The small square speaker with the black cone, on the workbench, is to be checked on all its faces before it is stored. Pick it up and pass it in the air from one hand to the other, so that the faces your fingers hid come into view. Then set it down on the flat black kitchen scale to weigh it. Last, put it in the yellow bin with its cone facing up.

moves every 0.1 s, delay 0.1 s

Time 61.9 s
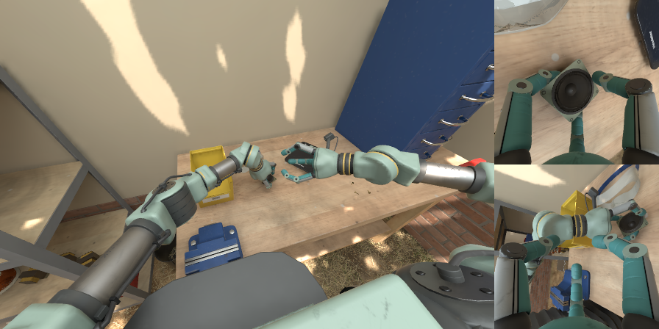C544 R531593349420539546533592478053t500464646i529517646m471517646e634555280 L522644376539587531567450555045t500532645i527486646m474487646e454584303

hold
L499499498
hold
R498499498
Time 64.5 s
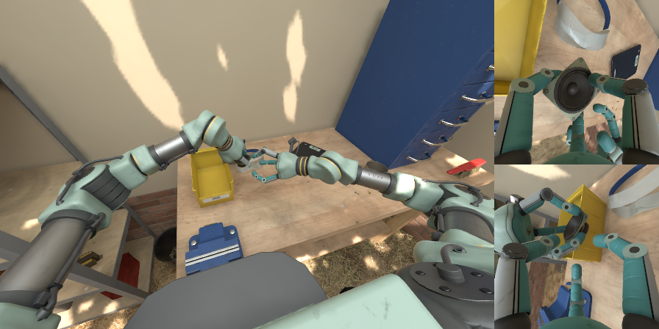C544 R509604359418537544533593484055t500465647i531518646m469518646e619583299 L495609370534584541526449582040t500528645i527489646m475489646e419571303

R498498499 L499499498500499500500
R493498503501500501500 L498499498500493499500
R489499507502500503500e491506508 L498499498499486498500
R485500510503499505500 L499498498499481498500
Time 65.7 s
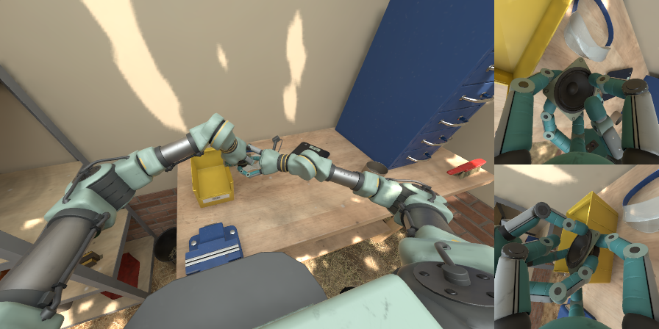C544 R495607368416531545528595487055t500465647i531518647m469518646e607592307 L494609370524585548502450587040t500528645i527489646m475489646e422571304

hold
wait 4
Rt500505500i496497500m504498500
hold
Rt500505500i500499500m504498500
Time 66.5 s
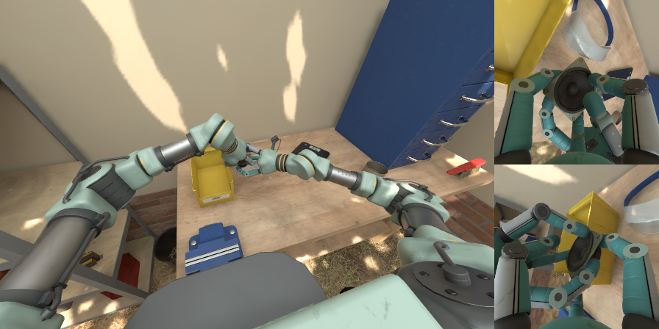C544 R495607368416531545528595487054t500466647i531518647m470517647e606593308 L494609370524585548503450587040t500528645i527489646m475489646e421571304

Rt500505500i501500500m504498500
Rt500505500m504498500
Rt500501500i499499500m501499500
Rt500504498i492495498m506497498
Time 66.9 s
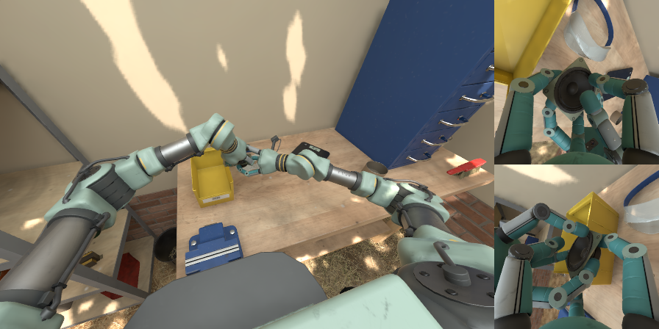C544 R495607368416531545528595487045t500473647i531518647m475515647e606593308 L494609370524584548502450587040t500528645i527489646m475489646e421571304

Rt500510496i483490494m514492494
Rt500517493i475486489m522487489
Rt500514493i475486488m522488488
Rt500507497i477489490m521491490
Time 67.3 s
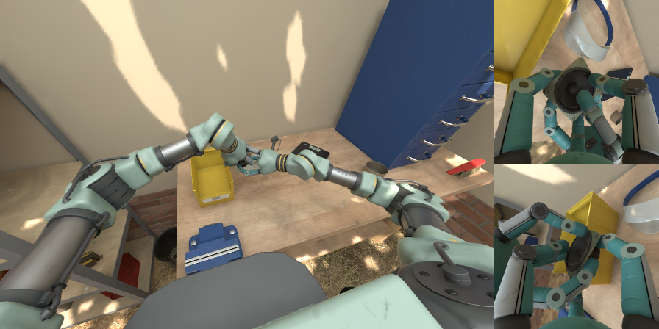C544 R495607368416531545528595487034t500483643i528514646m477511645e606593308 L494609370525584548503450587040t500528645i527489646m475490646e421571304

Rt500499501i480493493m517495493
Rt500493503i488497496m510499497 L499501499
Rt500491503i490499497m507501498
R499497498t500493503i491499498
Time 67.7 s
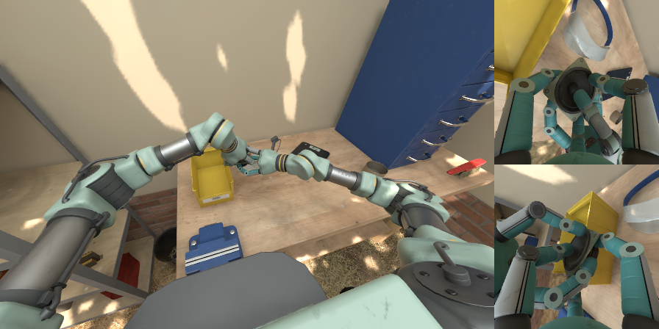C544 R495607368416531545528595487032t500484642i528513646m477509645e606593308 L494608370525584548503450587040t500528645i527489645m475490646e421571304

Rt500498501i488496497m509498497
Rt500506498i482491493m516494493
Rt500509496i477489490m520491491
Ri478489490m519492491 Li495501499m505501499
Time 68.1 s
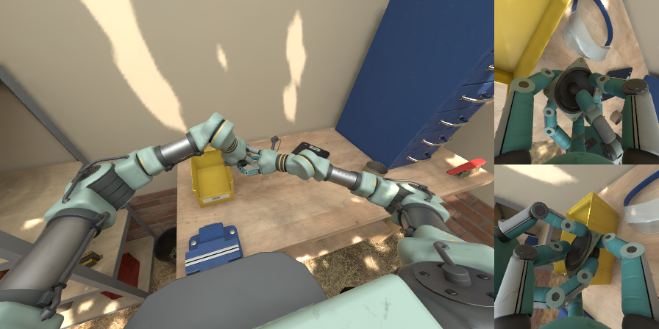C544 R495607368416531545528595487033t500483643i528514646m477510645e606593308 L494609370525584548503450587040t500528645i526489645m475490646e421571304

Rt500502499i480491492m517494493 Li500500501m501500500
Rt500497501i482494493m514496494 Lt500502500i501499500m499499500
Rt500495502i485495495m512498495 Lt500503500i502498500m498498500
Rt500495502i486496496m511499496 Lt500504500i503498499m497498500
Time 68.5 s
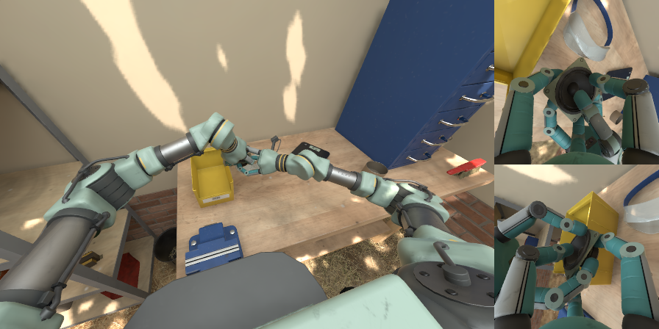C544 R494607368416531545528595487030t500486641i528513646m477508645e606593308 L494609370525584548503450587043t500529645i528489646m473490646e421571304

Lt500509501i507494500m491493500
Rt500501500i484494494m514498495 Lt500521502i513489501m484487501
Rt500503499i483493494m515497494 Lt500529501i516487501m483486500
Lt500520500
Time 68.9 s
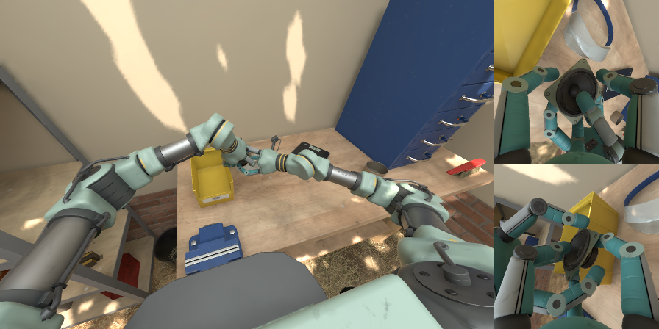C544 R494607368416531545528595487032t500483643i528512646m477508645e606593308 L494609370524585548503450587069t500544646i537481646m462481647e421571304

Ri483495494 Lt500505500i507494500m494495500
Rt500499500i485496495m514499495 Li503497500
Rt500498501i486497496m513499496 Lt500496500
Rt500497501i487498496m512500496 Lt500498500
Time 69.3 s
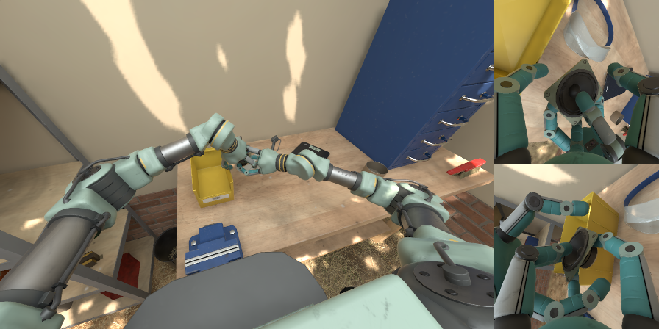C544 R495607368416531545528595487031t500484642i528511645m476507645e606593308 L494609370524585547503450587092t500555646i546473647m453473647e421571304

Rt500498501 L499498498
hold
Rt500501500i486497496m513499496
Rt500502499i485496495m514498495
L499498499
Rm513499496 L499497499
Rt500499501i486497496
Rt500499501
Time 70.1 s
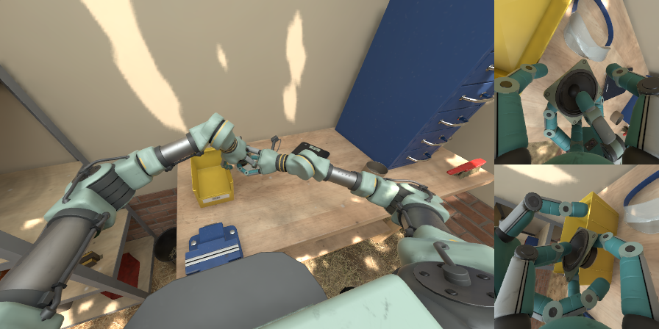C544 R495607368416531545528595487031t500484642i527511645m476507645e606593308 L494609370524585548503450587092t500554646i546473647m453473647e421571304

L499498498
Ri487498496m512499496 L499497498
Rt500499500i488498496m512500496 L498494498
Rm511500497 L497488498
Rt500498500i489498497 L495479498
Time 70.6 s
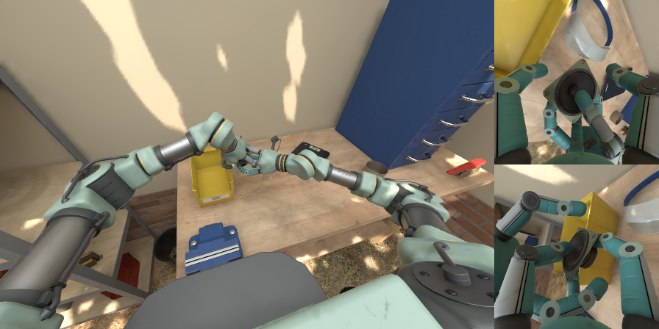C544 R495607368416531545528595487032t500483643i527511645m476507645e606593308 L494608370524585548503450587092t500554646i546473647m453473647e421571304

Rt500499500i488498496 L488472494
Rt500501499i486497495m513499495 L478470487
Rt500503499i484496495m515497495 L467470479
Rt500504499i484495494m516497494 L458471473
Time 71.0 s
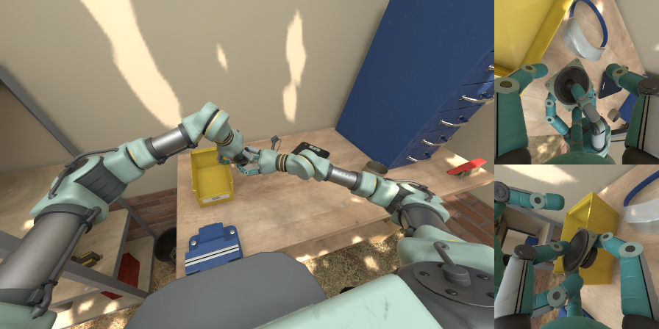C544 R494607368416531545528595487033t500481643i527511645m476508645e606593308 L490600368524584548503450587092t500554646i546473647m453473647e417566304

R505497500500502500500t500504499i483495494m517496494 L451472468
R517496503500505500500t500502499m516497494 L444475463
R533496509500509500500t500499500i485497495m515498495 L440480459
R545498514499513499500t500497501i487498496m513500496 L437485456
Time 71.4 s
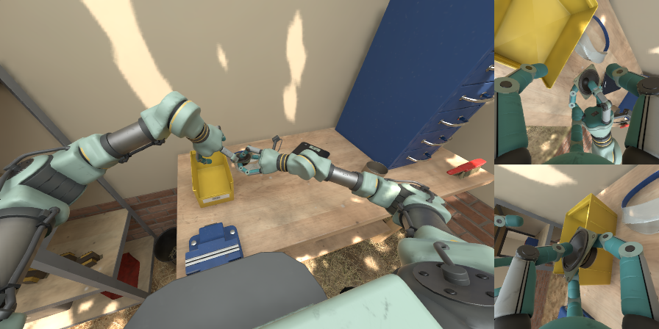C544 R497607369417531547527595486030t500485642i527510645m476507645e607593307 L475591358525584548502450587092t500554646i546473647m453473647e401560297

R554501519499516499500t500496502i488499497m511500497 L436490455
R559504523499518498500e522493479 L435495455
R562506525499519498500t500499500i487498496m512500496e520493480 L435500455
R562507527498519498500e517493482 L435504456
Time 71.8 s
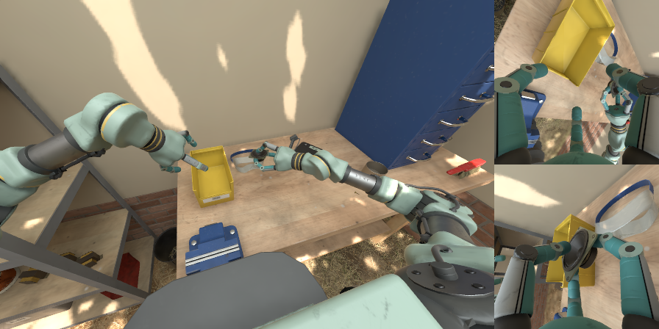C544 R515607376427532560526595480033t500482643i527511645m476507645e615591300 L453587344525584548502450587092t500554646i546473647m453473647e380559282

R562508527498519499500i488497496e513497483 L437507457
R562510528498519499500t500501500i487497496m513499496e510499485 L442509460
R562512528498519499500t500502500i485496495m515498495e506506486 L450510465
R562514528498520499500t500503499i484496494m515497494 L460509472
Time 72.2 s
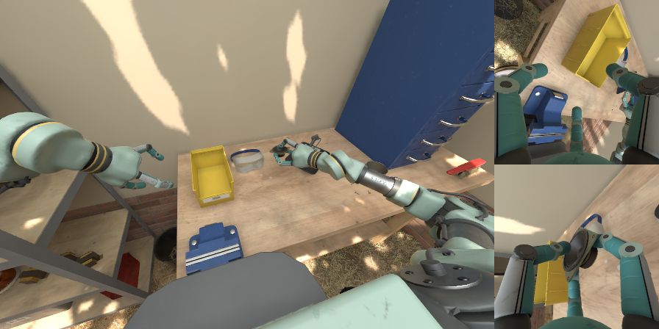C544 R537611386442535574522594473033t500482643i527511646m476508645e622588293 L431589329525584548502450587092t500554646i546473647m453473647e364562259

R561517528498520499500t500502499 L473506481
R560520528498520499500t500499500i486497495m514498495e493522492 L486503490
R556524526499518499500t500498501i487497496m513499496
R551528523499515500500i488498496m512500496
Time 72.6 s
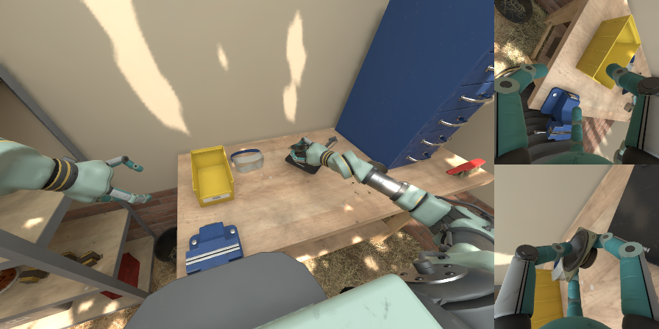C544 R559617397461538584516593466031t500484642i527511645m476507645e622592289 L420592322525584548503450587092t500554646i546473647m453473647e359563245

R540529518499510500500
R527528511m513499496
R514522505
R506512501i487497496
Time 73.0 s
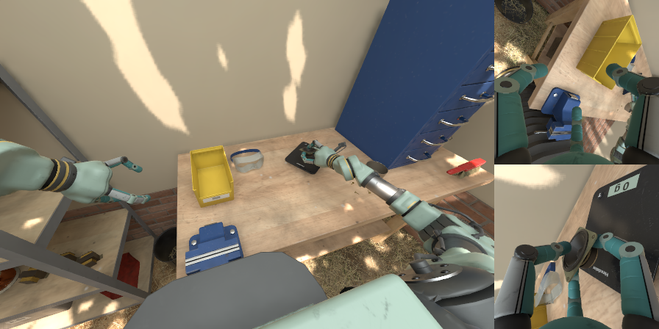C544 R575627404473539588511592462032t500483643i527511645m476508645e619598288 L419592322524585548503450587092t500554646i546473647m453473647e358562245

hold
hold
hold
hold
hold
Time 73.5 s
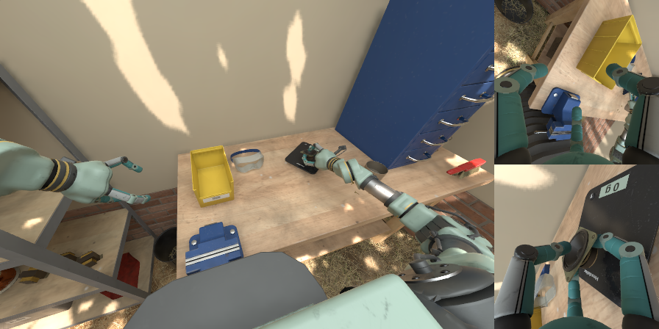C544 R577631405474539588511592462032t500483643i527511645m476508645e618599288 L419592322524585548503450587092t500554646i546473647m453473647e359562245

R500497500 L500500499
hold
hold
L500499499
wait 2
R499507497501500497500e491515498
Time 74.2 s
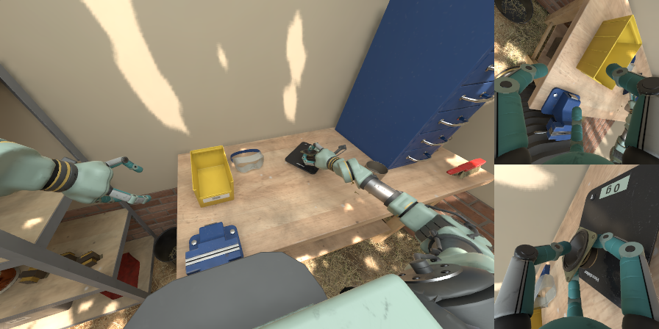C544 R577630405474539588511592462032t500483643i527511645m476508645e618599288 L419592322524585548503450587092t500554646i546473647m453473647e359563245

R498515497502500494500e485524495
R498521496e483527495
R499517498
R499512498501501499500
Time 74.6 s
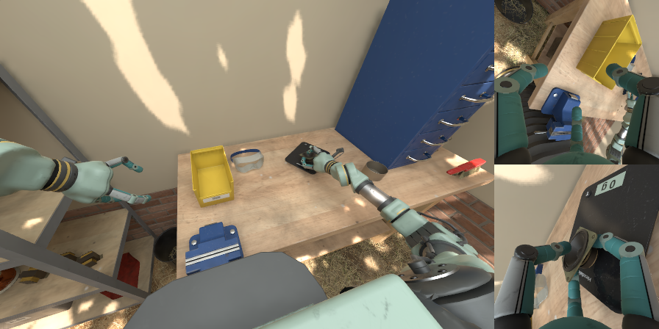C544 R576636405476539589516592464032t500483643i527511645m476508645e615605286 L419592322524585548503450587092t500554646i546473647m453473647e359563245

R500508499
hold
R500501499
Ri488498496m512499496
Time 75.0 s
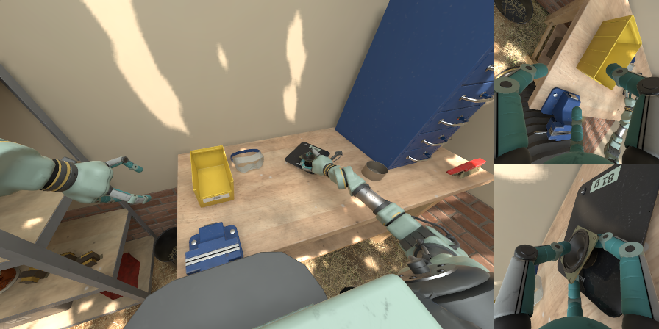C544 R576639405477538589516592464032t500483643i527511645m476508645e613608286 L419592322524585548503450587092t500554646i546473647m453473647e359563245

hold
hold
hold
Rm513500496
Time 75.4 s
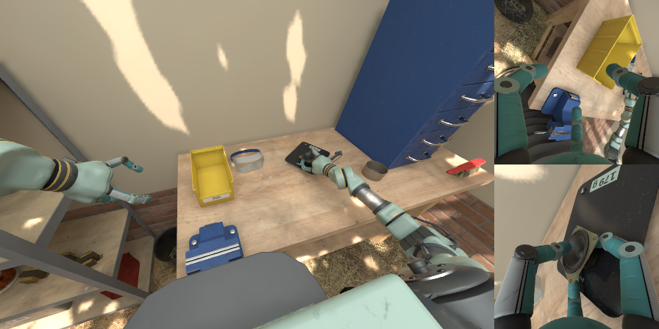C544 R576639405477539589516592464032t500483643i527510645m476507645e613609286 L419592322524584548503450587092t500554646i546473647m453473647e359563245

R500500499i487498496
hold
hold
hold
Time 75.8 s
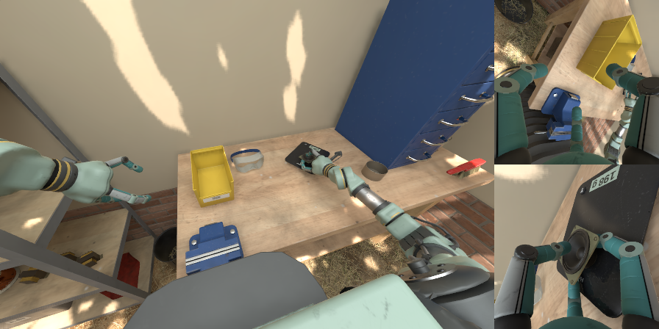C544 R576639405477539589516592464032t500483643i527510645m476507645e613609286 L419592322524584548503450587092t500554646i546473647m453473647e359563245

Ri488497496m511497496
R500498499t500494502i493500499m506500499
R500497499t500477504i508509502m491512502
R500496499t500462504i523517502m476521502
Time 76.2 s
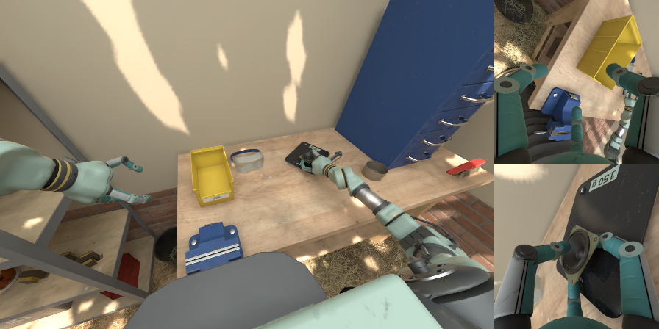C544 R576639405477539589516592464034t500479644i527510645m475507645e613609286 L419592322524585548503450587092t500554646i546473647m453473647e359563245

R500495499t500464502i526519501m472520501
R499497498i520514500m473520499
Ri509507499m479518497
R499501498t500497499i505505499m482516497
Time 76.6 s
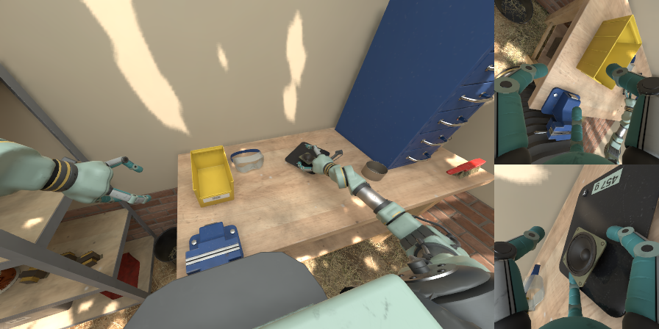C544 R576637405476538589515592465097t500441647i551528647m452522647e613608286 L419592322524584548503450587092t500554646i546473647m453473647e359563245

R499502498i503504499m484516497
R499502498m485516497
R499502497m487516497
R499502497498499499500i501502500
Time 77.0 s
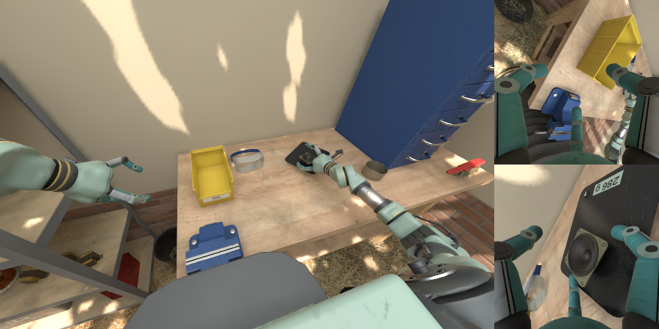C544 R576636406476538589515592465106t500439646i553531646m445526646e613608286 L419592322524584548503450587092t500554646i546473647m453473647e359563245

R500500497495499501500m490516497
R502498495490499502500i499500500
R504497489487500501500i499499500m493515497
R505497482485500498500m496514498
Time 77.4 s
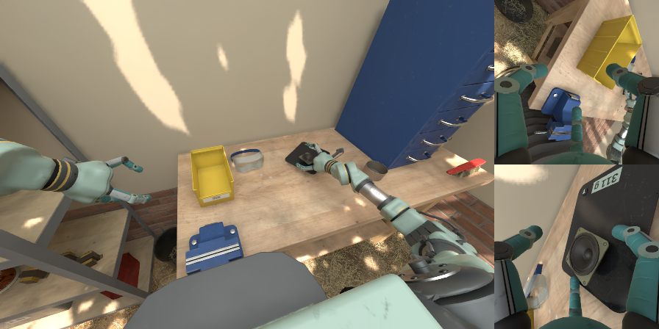C544 R577636405475541588513591461111t500439646i554531646m441530646e615605287 L419592322525584548502450587092t500554646i546473647m453473647e359563245

R506495477482500495500i499499500m500512498
R506490477479499493500m505502501
R506482484478496493500m508491502
R505478492479493493500m508488503
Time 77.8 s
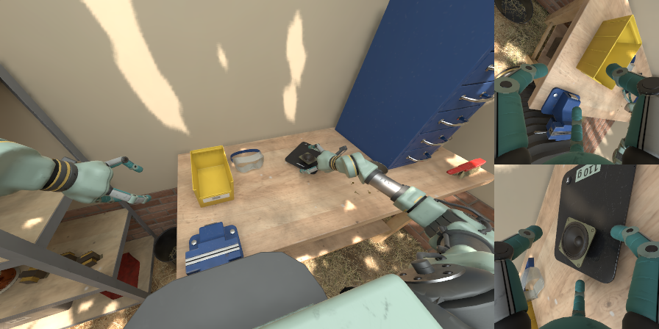C544 R579635398478562575517578440114t500439646i553530646m440542644e621594289 L419592322524585548503450587092t500554646i546473647m453473647e359563245

R503475503480490493500
R499476512481488492500
R494481519481488492500m502498500
R490489523481488491500
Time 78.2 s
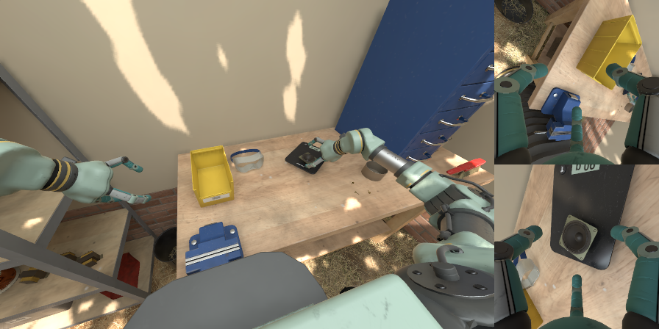C544 R580628399477580555531560426107t500439646i553530646m446532647e620583298 L419592322524585548503450587092t500554646i546473647m453473647e359563245

R488497523482489491500
R488501520484490491500
R491504513488492493500
R494504507492494494500
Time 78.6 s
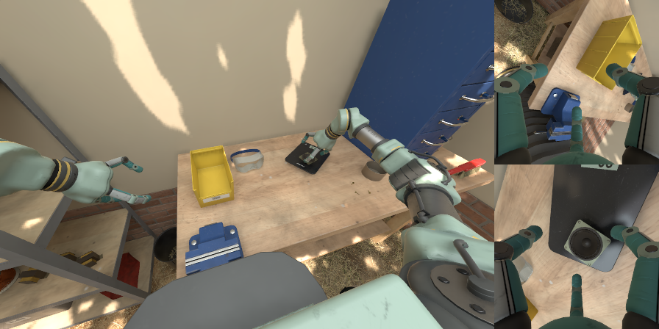C544 R576628406480592533547539421106t500439646i553530646m447531646e607578315 L420592322524585547503451587092t500554646i546473647m453473647e359563245

R497503502
R499500500
hold
R500498499500500500500
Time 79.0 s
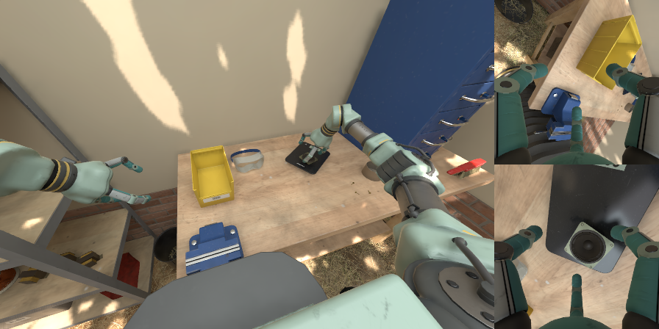C544 R575629407482594528551533421106t500439646i553530646m447531646e600576321 L420592322524584548503450587092t500554646i546473647m453473647e359563245

hold
hold
R499507499t500503500i496498500m504497500
R499515498t500511500i489494500m511493500
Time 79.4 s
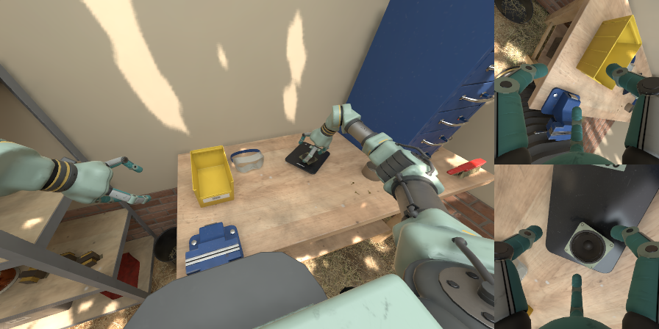C544 R575629407482594527551533421106t500439646i553530646m447531646e600576321 L419592322524585548502450587092t500554646i546473647m453473647e359563245

R499521498500501500500t500511500i489494500
R499520498t500509500i489494500m511494500
R500515499t500505500i489494500m511494500
R500511498t500504500i490494500m510494500
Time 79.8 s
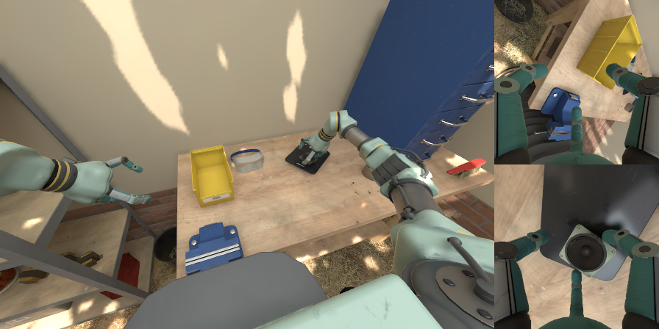C544 R575636407482594527551533420080t500450646i541524646m459524646e599579321 L420592322524585548503450587092t500554646i546473647m453473647e359563245

Rt500507500i501501500m499501500
Rt500512500
R499499499t500512500
Rt500512500
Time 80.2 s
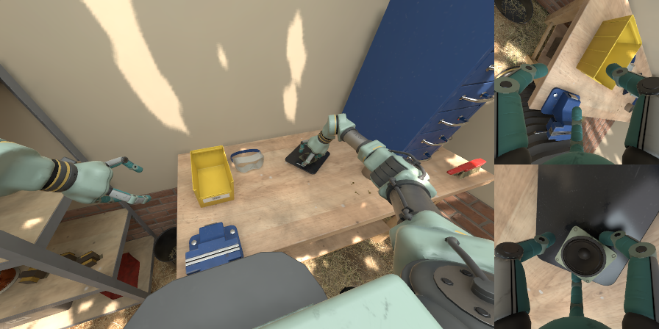C544 R575639407482594528551533420071t500460647i539523647m461523647e598580321 L420592322524585548503450587092t500554646i546473647m453473647e359563245

R500500499t500501500i497498500m503498500
Rt500502499i490494499m510494499
Rt500504500i494496500m506496500
R499499498t500504500i490494500m510494500
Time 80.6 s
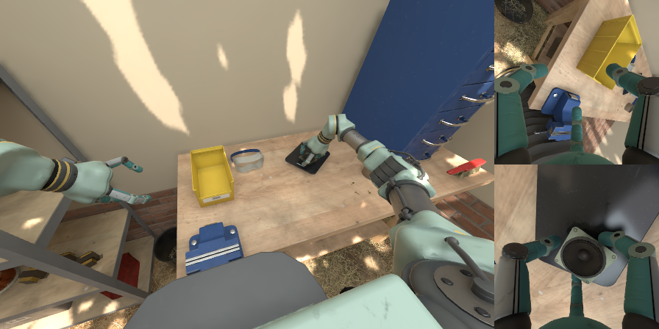C544 R575639407482594528550533420060t500466646i535520646m465520646e598581321 L420592322524585548503450587092t500554646i546473647m453473647e359563245

Rt500504501i491495501m509495501
Rt500501500i498499500m502499500
R500499498t500504498i496498498m504498498
Rt500507497i493496497m507496497
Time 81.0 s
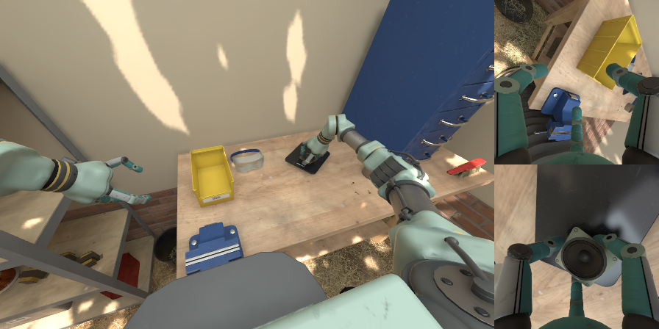C544 R575639407482594528551533420049t500470647i529517647m471517647e598581321 L420592322524585548503450587092t500554646i546473647m453473647e359563245

hold
Rt500508498i491495497m509495497
R500499499t500506499i491496498m509496498
hold
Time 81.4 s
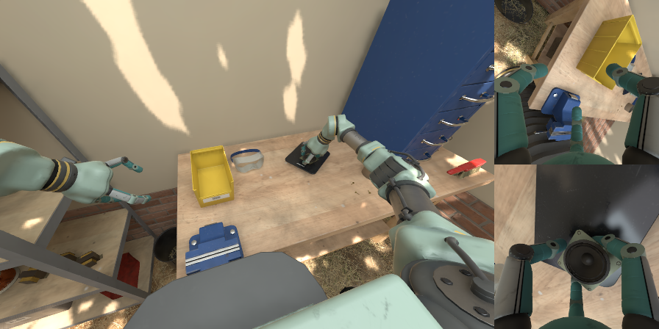C544 R575640407482594528551533420039t500476644i526514645m474514645e598581321 L420592322524585548503450587092t500554646i546473647m453473647e359563245

hold
R499497498m508498498
R498490496t500502499i493498498m507499498
R496482494i494499499m506500499
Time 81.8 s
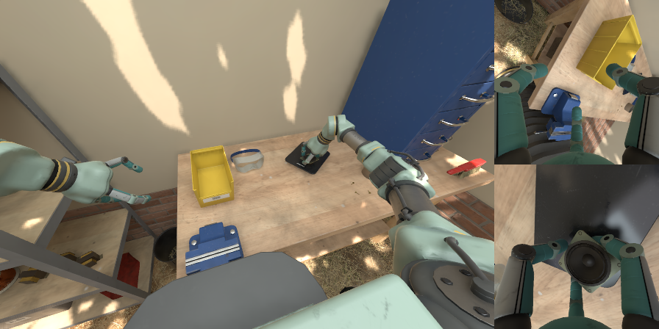C544 R575640407482594528551533420037t500477645i525514645m475513645e598581321 L420592322524585548503450587092t500554646i546473647m453473647e359563245

R490469490t500501500i495500499m505500499
R481459485i494500499
R465453480500498500500
R452454477500497500500i495500499m505500499e499489504
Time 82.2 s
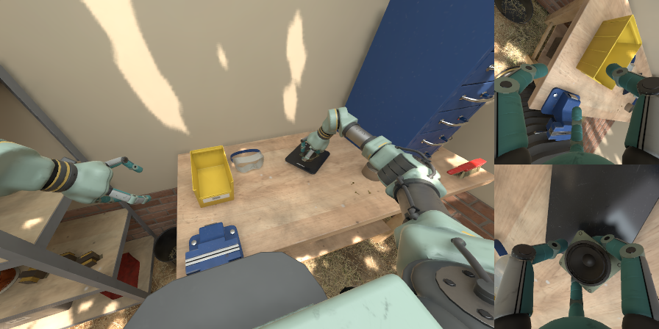C544 R571629404482594528551533420038t500477645i526514645m475514645e601578320 L420592322524585548503450587092t500554646i546473647m453473647e359563244

R440458477500496500500t500500499i496500499m504501499
R435464477500496500500t500499500i497501499
R431470478500496500500m503501499
R430475478500496499500t500502500i495497499m505497499
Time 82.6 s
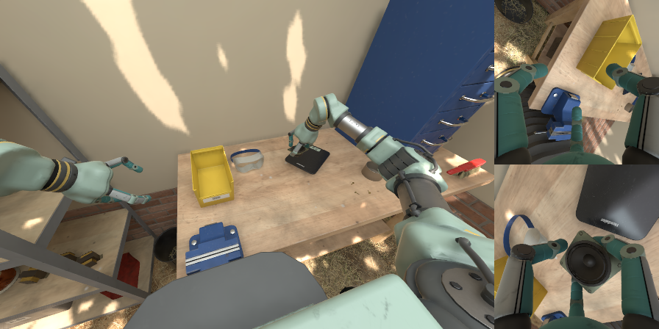C544 R550616397481594527554533423039t500477645i526515645m474515645e600574322 L420592322524585548503450587092t500554646i546473647m453473647e359563245

R428479479500496499500t500504499i493495498m507496498
R427482479501496499500m507495498
R427485480501496500500i494498498m506497498
R426487480500495500500t500501499i495500499m504499499
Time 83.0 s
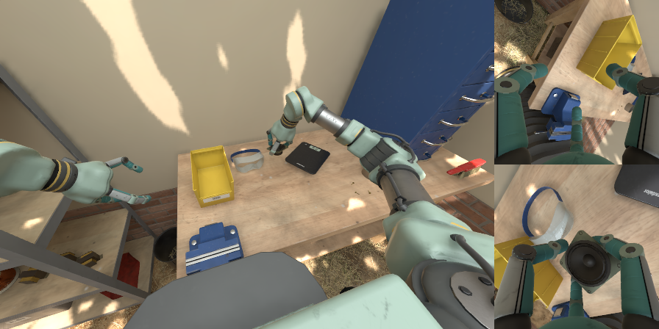C544 R525609390481594527558533426037t500478645i525513645m475513645e590571328 L420592322524585547503450587092t500554646i546473647m453473647e359563245

R426489480500495500500i497501500m503501500
R426490481500495500500t500499500i498501500m502501500e447487518
R426493481501496500500e444485516
R426494482501496500500t500501500i496498499m504499499
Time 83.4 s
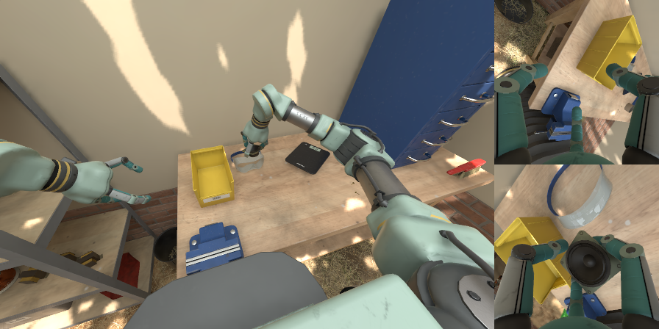C544 R499606383480594526562533429038t500478645i526514645m474514645e574569335 L420592322524585548502450587092t500554646i546473647m453473647e359563244

R426497481501496500500m505498499e437487510
R427498482501496500500t500494502i499500501m501500501e436487506
R431500484501496500500t500493502e436491502
R437502485i498500502
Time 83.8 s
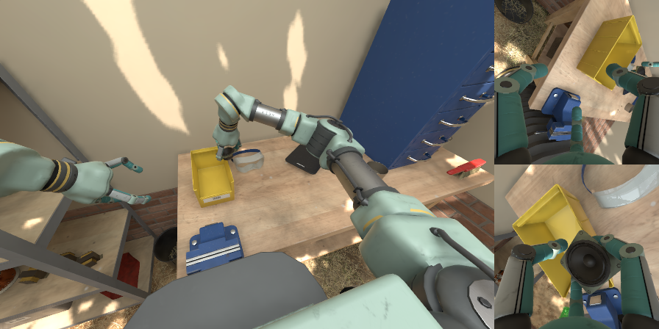C544 R473605377480594526566533432040t500475646i526514646m474514646e553564339 L420592322525585548502450587092t500554646i546473647m453473647e359563244

R450504488500498500500i497500501m502500501
R462505490m503500500e462495495
R479503495i496500499
R492501497m504499499
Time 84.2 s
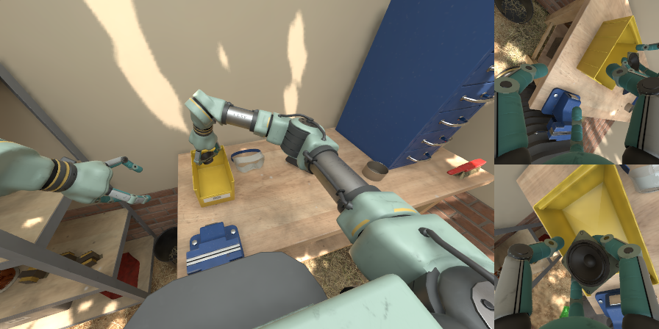C544 R455607374479594526568533434044t500471647i527515648m473515647e536562338 L420592322525584548502450587092t500554646i546473647m453473647e360563245

Ri496499499m505499499
Ri496499499
Rm505499499
Ri495499499m506499499
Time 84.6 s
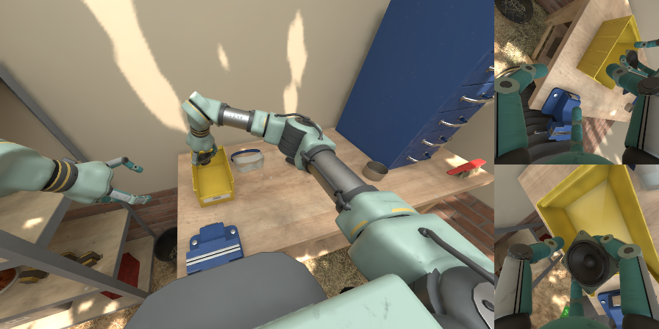C544 R454608373479594526568533434043t500471647i526515647m473515647e533561338 L420592322525584548503450587092t500554646i546473647m453473647e359563245

hold
R502498499i495499498m506499499
R503498499m506499499
Ri494499498
